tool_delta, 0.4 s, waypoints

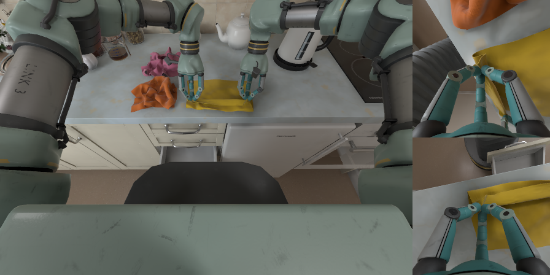R 159 425 426, -1 95 -32, -76 20 62, 0, tips 0 -9 147, 5 5 146, -5 5 145. L -54 425 425, -2 95 -32, -11 31 94, 0, tips 0 8 147, 5 -4 146, -7 -6 148. Base. Head 0 60. Camera 1384, 0 87 50, 100 0 0

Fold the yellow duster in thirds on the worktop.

R487510515504505500548t500534474i464476460m534477464 L497516514506501500551t500466474i464522461m540525455 B500500500
